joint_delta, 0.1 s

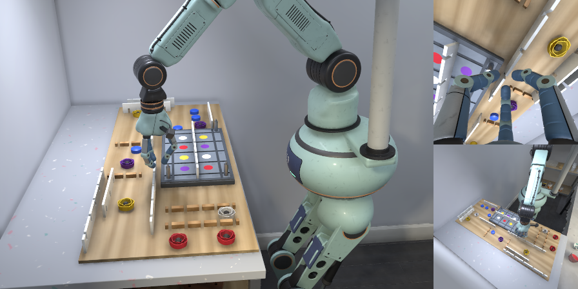R joints -13 33 97 -2 44 15, 500 116 99, -1 0 -100, 100 -1 -1, 24, tips 0 -20 147, 17 10 146, -17 10 146. Torso joints 300. Base. Camera 448 1194 685, -9 -89 -45, -99 11 0

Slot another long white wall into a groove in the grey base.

R477534464499499522500t500500499i500500500m501500500 B500500500
